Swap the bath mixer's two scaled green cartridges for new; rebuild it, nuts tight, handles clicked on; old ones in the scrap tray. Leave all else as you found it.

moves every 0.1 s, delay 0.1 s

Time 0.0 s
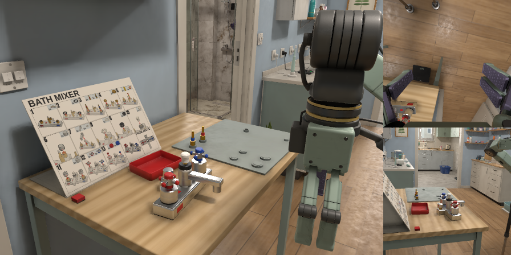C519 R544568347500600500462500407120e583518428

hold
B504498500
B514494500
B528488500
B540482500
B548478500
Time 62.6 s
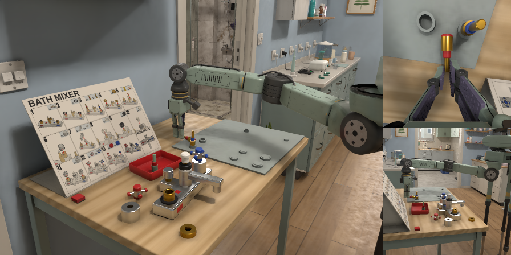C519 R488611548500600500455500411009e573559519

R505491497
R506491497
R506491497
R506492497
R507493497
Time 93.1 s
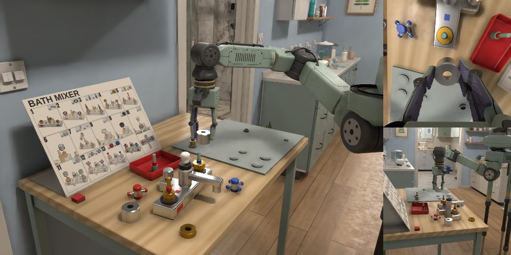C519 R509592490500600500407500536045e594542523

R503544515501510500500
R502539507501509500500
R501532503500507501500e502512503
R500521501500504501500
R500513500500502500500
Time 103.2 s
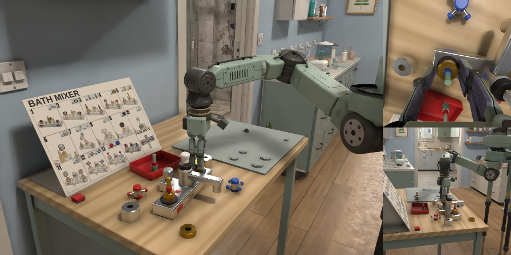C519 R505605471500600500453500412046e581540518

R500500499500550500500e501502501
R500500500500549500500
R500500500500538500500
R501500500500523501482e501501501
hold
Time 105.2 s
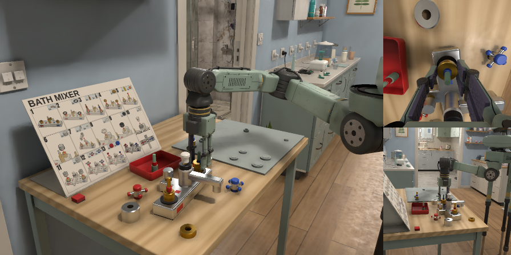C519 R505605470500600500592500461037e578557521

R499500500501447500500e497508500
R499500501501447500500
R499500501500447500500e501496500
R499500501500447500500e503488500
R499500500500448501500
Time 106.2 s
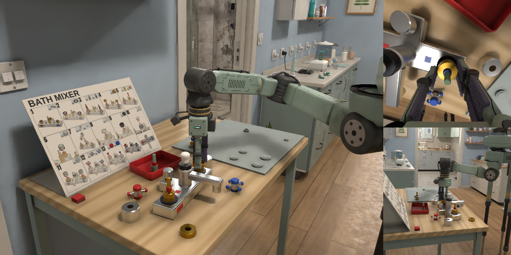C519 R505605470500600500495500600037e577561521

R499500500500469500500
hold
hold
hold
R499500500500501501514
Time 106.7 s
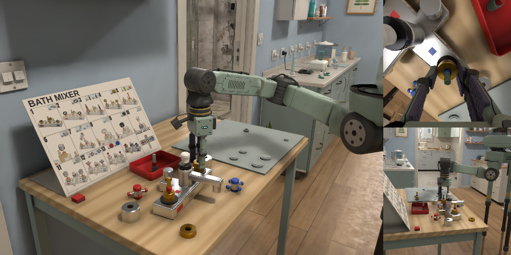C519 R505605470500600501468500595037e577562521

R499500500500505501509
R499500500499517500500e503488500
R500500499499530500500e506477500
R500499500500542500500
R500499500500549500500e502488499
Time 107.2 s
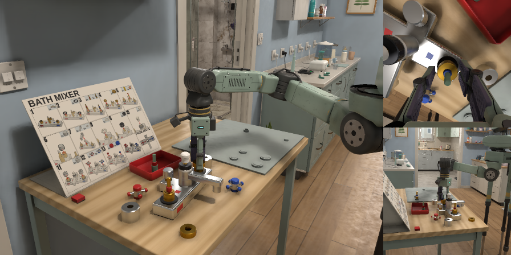C519 R505604470500600500520500598046e578556521

R499501500500550500500e502488499
R500500500500551500500
R500500500500551500500e503489499
R500500501500550500500
R500500501500551500500e504488499
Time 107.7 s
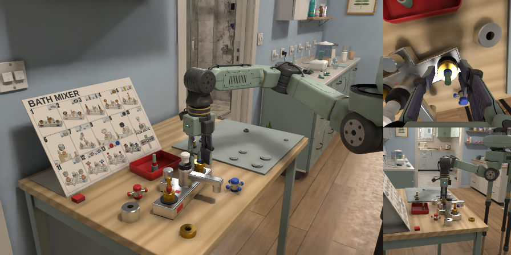C519 R505605470500600500592500539046e580550520

R500500501500552500500
R500500500500552500500
R500500500500552500500
R500500500500550500500
R500500500500551500500e501489497
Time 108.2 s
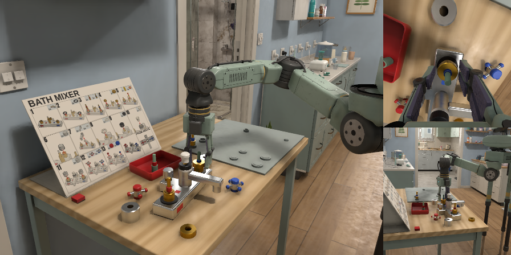C519 R505605470500600500583500444046e580545519

R500500501500551500500
R500499501500550500500e503487497
R500500500500550500500
R500500500500552500500
R501500499500550500500e500506502
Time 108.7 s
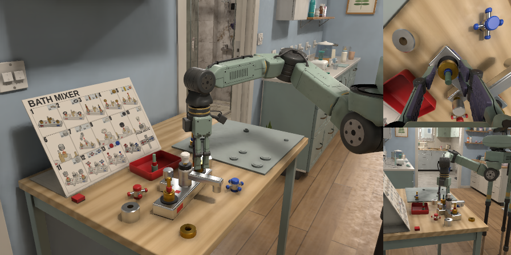C519 R505605471500600500510500400046e582539518

R501500500500550500500
R500501500500550500500
R500500500500552500500e500502501
R500499500500552500500
R500500500500549500500
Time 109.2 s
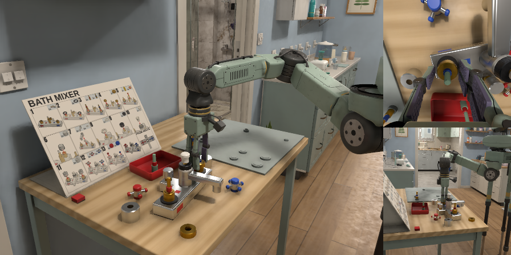C519 R505605471500600500423500436046e581540518

R500500499500537500500e501501501
R501500499500523500482e500511504
hold
R500500500500498500500
R499500500500483500500
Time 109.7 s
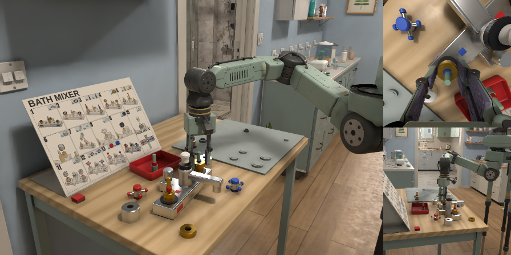C519 R505605470500600500407500464037e581542519

R500500500500470500500
R500500500500459500500
R500499500500451500500e498511502
R499499501500447500500
R499499501500448500500e498511502
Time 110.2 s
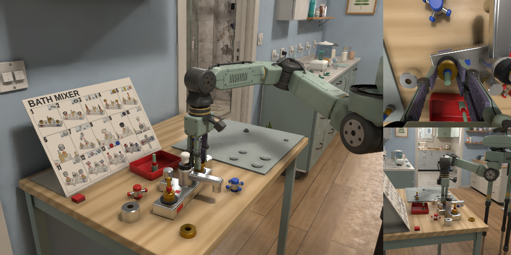C519 R505605471500600500466500406037e580549520

R499499500500447500500
R499499500500447500500e498511502
R499499500500446500500
R499499500500446500500e498509501
R499499500500448500500
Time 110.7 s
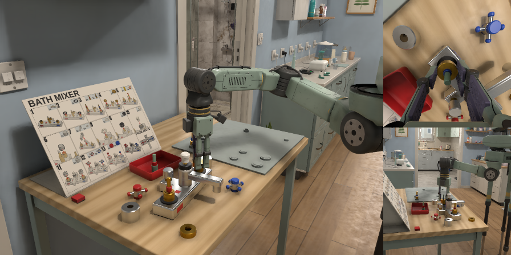C519 R505605470500600500562500421037e579555521

R499499500500448500500e499508501
R499499500500447500500
R499499500500447500500e498507500
R499499500500448500500
R499499500500447500500e502492500
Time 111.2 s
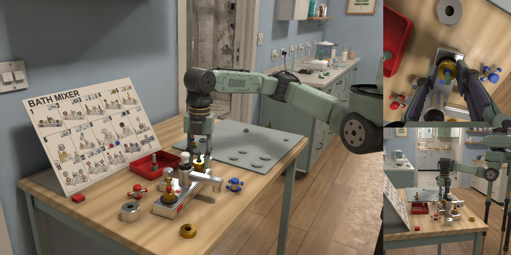C519 R505605470500600500600500501037e577560521

R499499500500447500500e503488500
R499499500500447500500
R499499500500447500500e498507500
R499499500500447500500
R499499500500448500500e502492500
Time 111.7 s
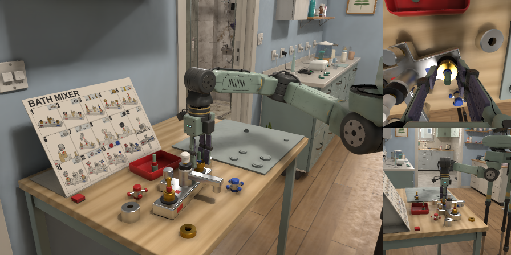C519 R505604470500600500553500584037e577560521

R500499500500446500500e503487500
R500499500500446501500
R500499500500451501500e499506500
R499499500500469500500
hold
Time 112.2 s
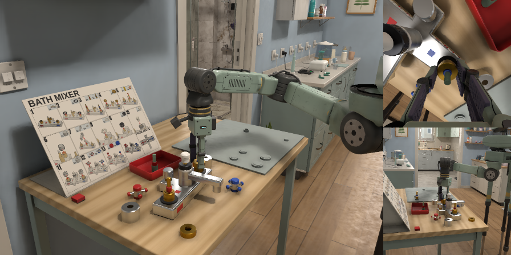C519 R505604470500600500469500595037e578559521

hold
hold
R499499500500502501514
R499499500500505501509
R500499500500517500500
R500500500500530500500e501495500
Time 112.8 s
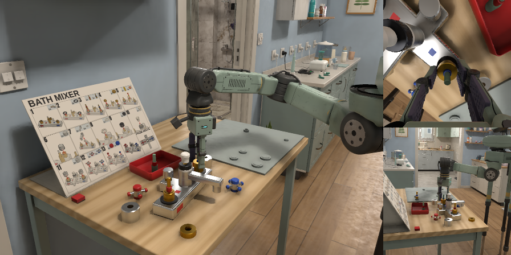C519 R505604470500600500480500598046e578559521

R500501500500541500500e502492500
R500501500500549500500e503490500
R500500500500550500500
R500499500500551500500e502490499
R500500500500551500500
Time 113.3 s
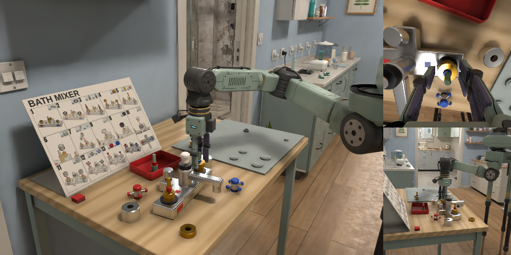C519 R505604470500600500563500578046e579554521

R499500501500552500500e503488499
R499500501500550501500
R500500501500551500500e503488499
R501500500499552500500
R500500500500551500500e503487498
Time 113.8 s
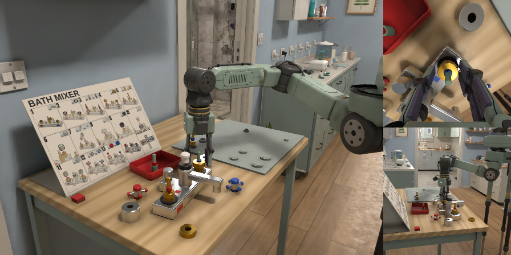C519 R505604470500600500599500490046e580548520

R500500500500550500500
R500499500500551500500e503486497
R500500501500551500500
R501500500500551500500e503485496
R500500500500551500500e502494499
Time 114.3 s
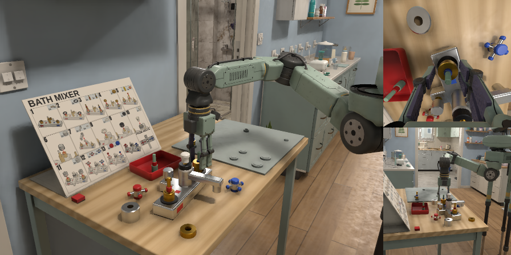C519 R505604471500600500556500417046e581540518

R500500500500551500500e500502501
R500500500500551500500
R501500500500550500500e501499500
R501500500500551500500e500503501
R500500500500551500500
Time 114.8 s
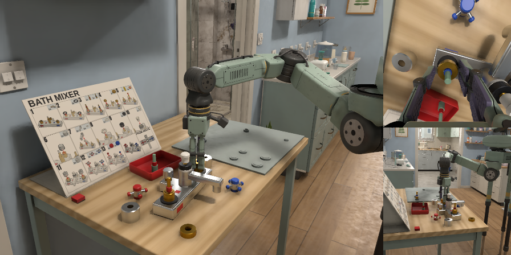C519 R505604471500600500462500407046e581541518

R500500499500550500500e501499500
R500500499500549500500e500503501
R500500500500537500500
R500500500500522500482
R500500500500509501500
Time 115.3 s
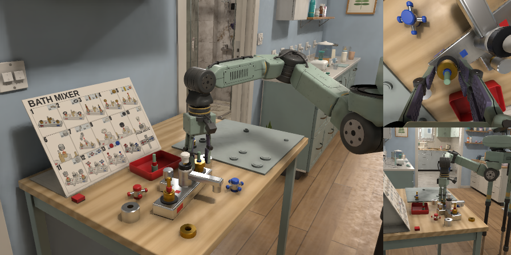C519 R505604471500600500405500468046e581540518

R500500500500499500500
R500500500500484500500
R500500500500469500500e499509503
R500500500500458500500
R500500500500451500500e498512503
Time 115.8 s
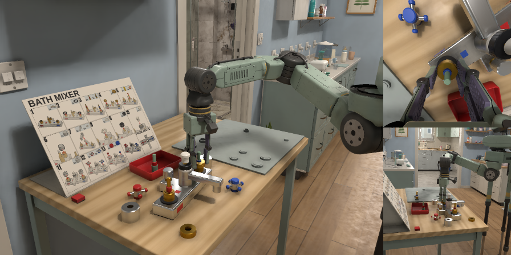C519 R505604471500600500419500441037e581544519

R500500500500448500500
R500500500500448500500e497513502
R500500500500447500500
R500500500500448500500e498512502
R500500500500448500500
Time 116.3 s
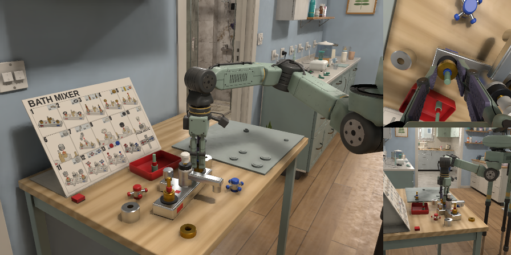C519 R505604470500600500515500401037e580551521

R500500500500447500500e498509501
R499500500500446500500
R499500500501446500500
R499500500501448500500e497508500
R499500500500447500500
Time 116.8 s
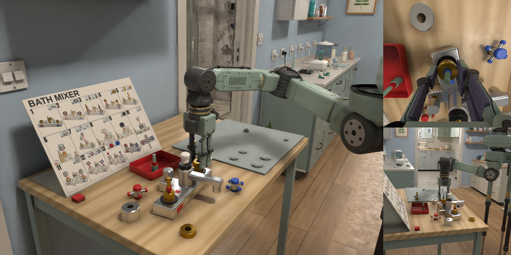C519 R505604470500600500592500462037e578557521

R499500500500448500500e498506500
R499500500500447500500
R499500500500448500500e500499500
R499499500500447500500e502491500
R499499500500447500500e501495500
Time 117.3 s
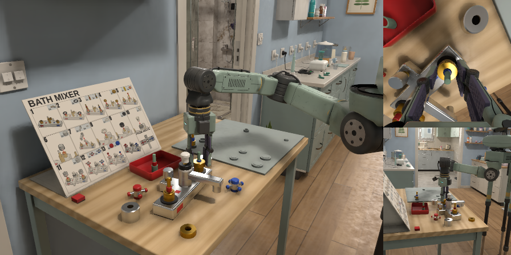C519 R505604470500600500582500557037e578558521

R499499500500447501500
R499498500500446501500e499505500
R499497500500447501500e503490500
R500497500500447501500e502488499
R500498500500451500500
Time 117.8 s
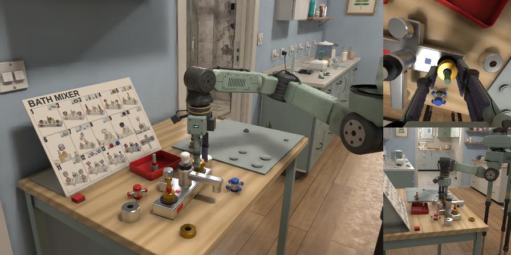C519 R505603470500600500495500600037e578556521

R500499500500469500500
hold
hold
R500500500500500500500
hold
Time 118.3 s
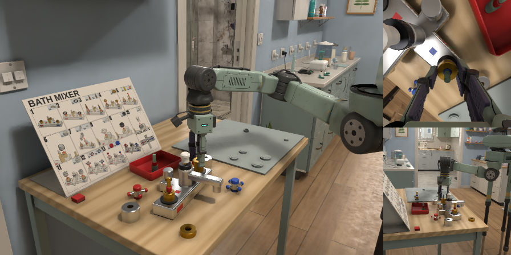C519 R505603470500600500468500595037e578558521

R500498500
R500488500
R500477500e500486498
R501470500e500482497
R505470501e502484498
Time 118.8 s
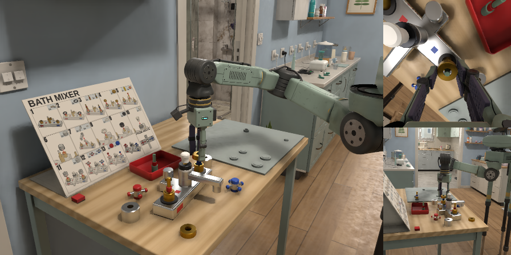C519 R505593470500600500468500595037e578553520

R517479505e514491504
R531490511e530495510
R539502514e544491512
R541512514e547494511
R538524513e541508510
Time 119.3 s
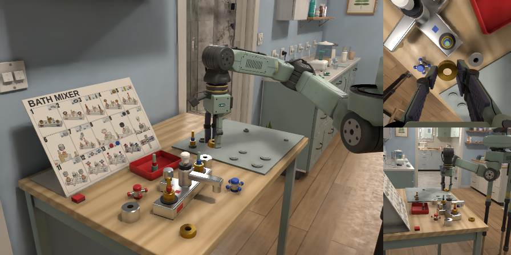C519 R521591476499600500468499595037e595549525

R530534510e533520509
R520540507e522523506
R512541504e514521504
R506536502
R503529501
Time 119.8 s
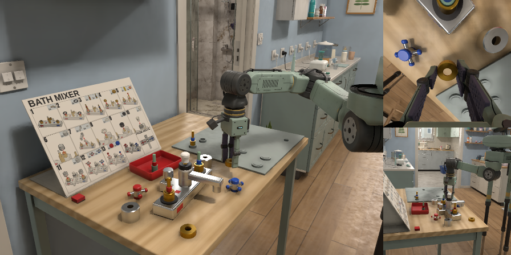C519 R532613479500600500468500595037e607560528

R501519500
R501512500
R500505500
hold
hold
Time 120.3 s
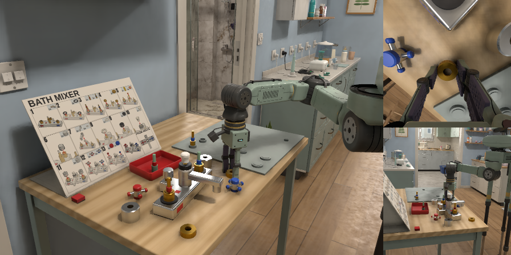C519 R532618479500600500468500595037e608564528

R500500500500500500515
R500500500500500500511
hold
hold
hold
hold
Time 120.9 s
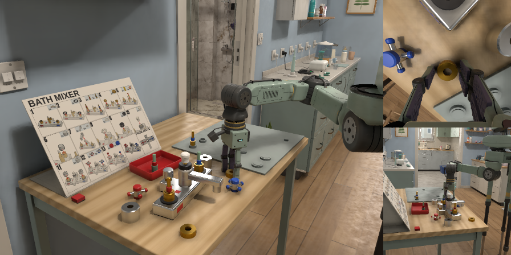C519 R532618479500600500468500595048e608564528

R500494500
R500483500
R498471499500500500483e498483499
R495461498e493476497
R488458496e485477496
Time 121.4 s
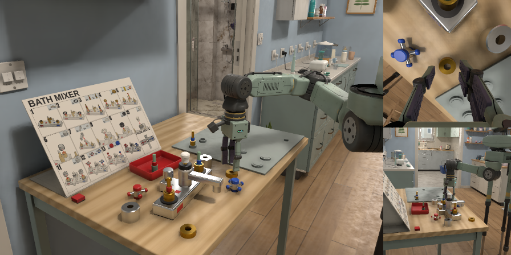C519 R531606479500600500468500595041e606557528

R480460494e476478494
R471467490e467479491
R463477487e461483489
R461488487e460490488
R464496488e464494488
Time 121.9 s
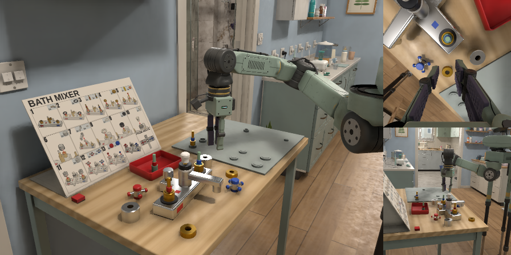C519 R514590473500600500468500595031e588547523

R471500491e471497489
R479503494e482499493
R489504497
R496502499
hold
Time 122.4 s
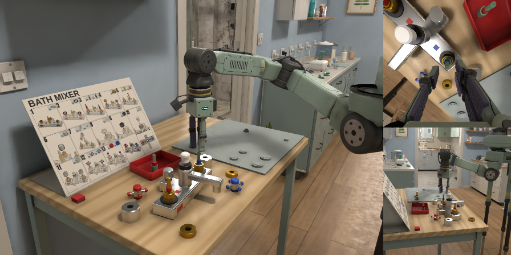C519 R505591470500600500468500595031e579546519

hold
R500508500
R500516500
R500522500
R500522500500500500489
R500518500
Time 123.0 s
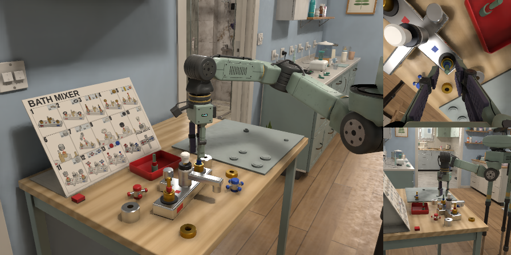C519 R505600470500600500468500595031e579552520

R500511500e501503501
R500506500e501499500
hold
hold
R500499500500500500480
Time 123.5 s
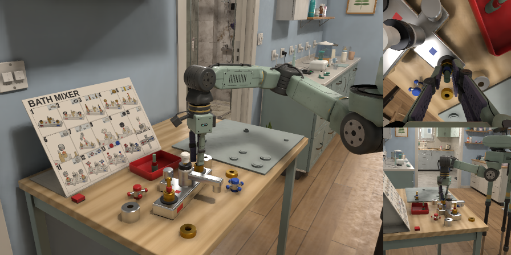C519 R505603470500600500468500595020e579552521

hold
hold
hold
hold
hold
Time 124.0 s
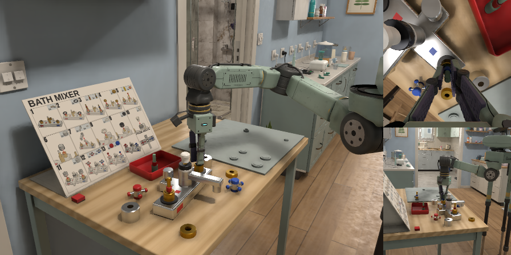C519 R505603470500600500468500595013e579552521

hold
hold
R500488500
R499477501
R495474506500503500500
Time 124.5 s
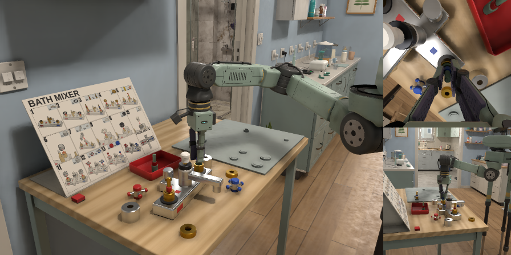C519 R504596471500600500469500595013e579550520

R487478512500506500500e496486495
R477487522501509500500
R468495531501511500500
R463500535500512501500e484502493
R464503534500512501500e484501492
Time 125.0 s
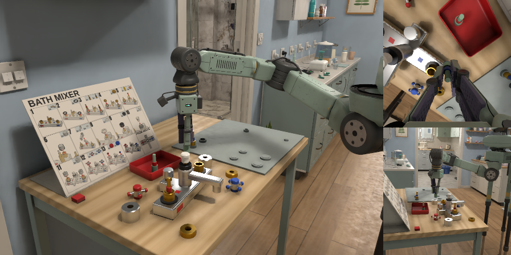C519 R489592486501600499488501599013e573547517

R470508530501512501500e486503493
R476515524501510501500e486506494
R485518514501507501500
R493516506501505501500
R499509502
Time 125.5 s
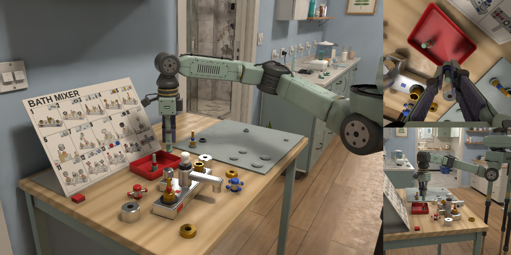C519 R480599494500600500503500600013e567551514

hold
R500500500
hold
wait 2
R500509501
R500518501
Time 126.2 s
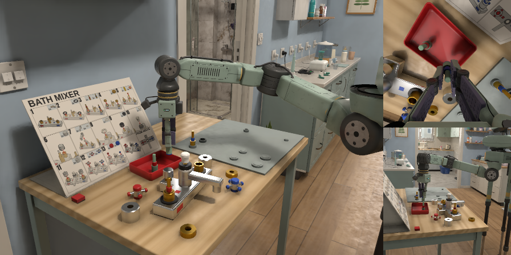C519 R480601494500600500502500600013e567552515

R500521501
R500519500e501507502
R501515500
R500510500
R500505500
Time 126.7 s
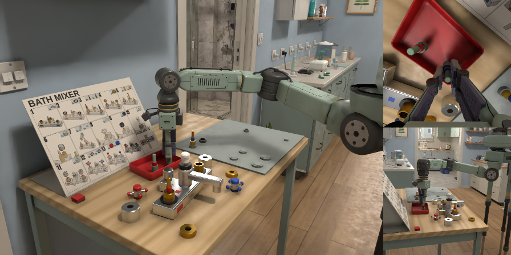C519 R480610495500600500502500600013e568556516

hold
hold
R500500500500500500514
R500500500500500500511
hold
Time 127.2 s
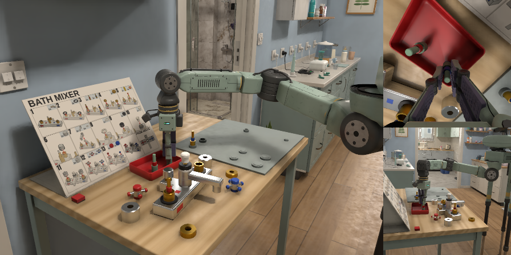C519 R480610495500600500502500600024e568556516

hold
R500494500
R500483500
R501474501500501500500
R502470503500502500500e500483497
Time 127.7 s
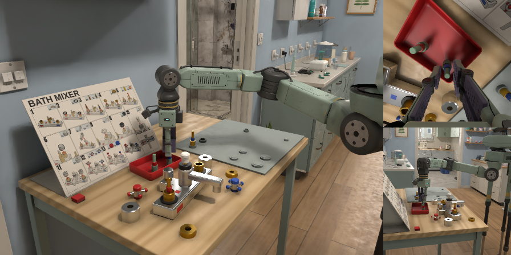C519 R480603495499600500503500600024e568554515

R506476512500504499507e506485500
R513485526500507500500e516492507
R518494537500509500500e522498511
R522498542500511500500e525499512
R522500542500511500500e525500511
